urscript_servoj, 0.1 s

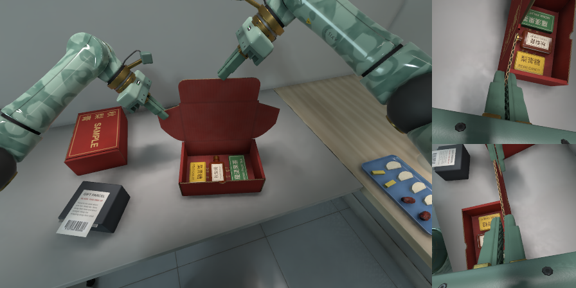R joints 93 18 -62 63 136 -102 -16, 586 -19 321, -4 65 -76, 100 6 0, 4. L joints 72 33 -49 76 125 -106 -18, 578 153 199, 2 -59 -81, -100 -6 2, 2. Torso joints 332. Base. Head 0 48. Camera 148 0 546, 67 0 -74, 0 -100 0
servoj([1.6191, 0.3061, -1.0784, 1.0986, 2.3703, -1.7829, -0.2737]) # right
rq_move(245) # right
servoj([1.2544, 0.5759, -0.8599, 1.3211, 2.1813, -1.8473, -0.3179]) # left
rq_move(250) # left
set_torso([0.332])
set_base([0.000, 0.000, 0.0000])
set_head([-0.0006, 0.8368])

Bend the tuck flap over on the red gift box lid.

servoj([1.5788, 0.3763, -1.0836, 1.2711, 2.3206, -1.7232, -0.2154]) # right
rq_move(239) # right
servoj([1.2556, 0.5755, -0.8598, 1.3208, 2.1797, -1.8467, -0.3165]) # left
rq_move(255) # left
set_base([0.000, 0.000, -0.0003])
